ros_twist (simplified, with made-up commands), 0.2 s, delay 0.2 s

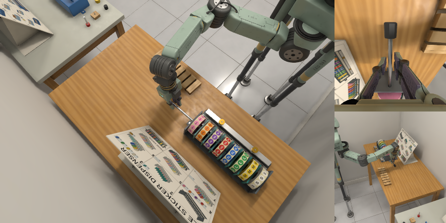R 736 -215 75, 0 21 -98, -100 0 0, 20. Base. Camera 979 15 904, -22 -26 -94, -70 72 -3

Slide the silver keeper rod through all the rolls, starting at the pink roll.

twist: {linear: {x: -0.002, y: -0.010, z: -0.002}, angular: {x: 0.00, y: 0.00, z: 0.00}}
gripper: {position: 0.020}
cmd_vel: {linear: {x: 0.000, y: 0.000}, angular: {z: 0.00}}
